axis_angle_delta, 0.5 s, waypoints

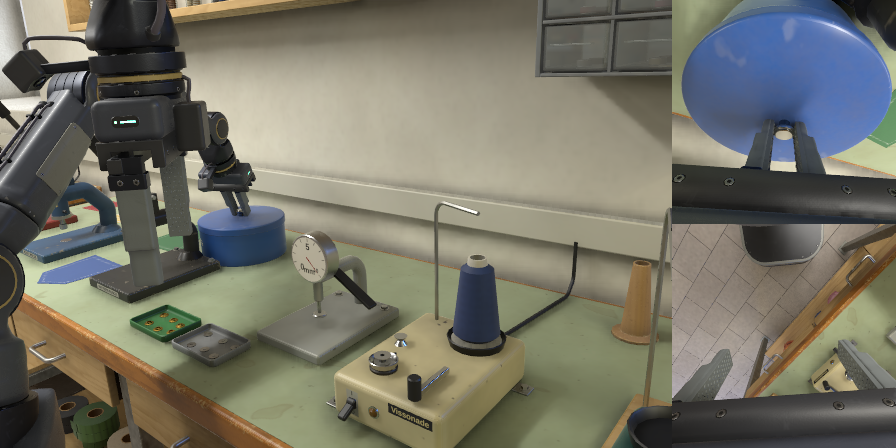R 369 -14 1160, 0 0 -100, 0 100 0, 110. L 331 817 964, 18 40 -90, -92 40 0, 20. Camera 492 -478 1307, 4 96 -29, 100 -6 -5

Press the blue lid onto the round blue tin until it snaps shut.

right position: 0.1 0.2 0.0
left position: 0.0 0.0 -0.3; rotation: -0.90 0.44 0.00 1.2; gripper: 3.8
